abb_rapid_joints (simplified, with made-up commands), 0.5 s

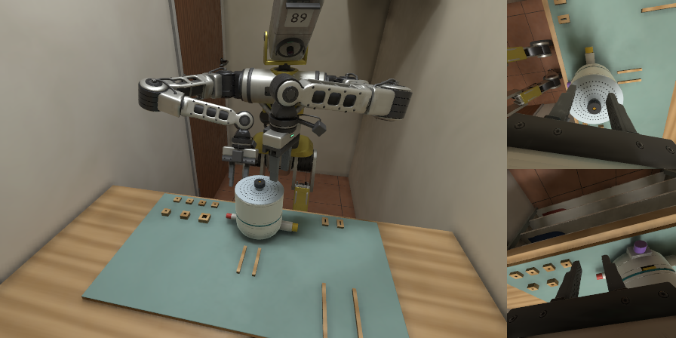R joints 96 35 -111 138 -124 82 -69, 344 -107 77, 42 -1 -91, 4 100 1, 34. L joints 100 18 -85 84 -81 99 136, 461 36 219, 1 0 -100, 93 -37 1, 50. Torso joints 393. Base. Camera 1036 73 583, -83 -15 -53, -19 98 1
T_ROB_R: MoveAbsJ [96.4,35.1,-111.4,138.5,-124.2,82.0,-69.0], v10, fine, tool0;
T_ROB_R: g_MoveTo 34.4;
T_ROB_L: MoveAbsJ [100.1,17.5,-84.7,84.2,-81.4,98.9,136.1], v10, fine, tool0;
T_ROB_L: g_MoveTo 50.3;
Set_torso [392.6];
Set_base [0.0,0.0,0.0];

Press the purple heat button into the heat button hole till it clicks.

T_ROB_R: MoveAbsJ [99.1,44.6,-111.9,140.4,-120.4,78.9,-77.2], v80, fine, tool0;
T_ROB_L: MoveAbsJ [100.2,29.9,-84.0,90.6,-81.0,100.8,130.3], v200, fine, tool0;
Set_base [0.1,0.1,0.0];
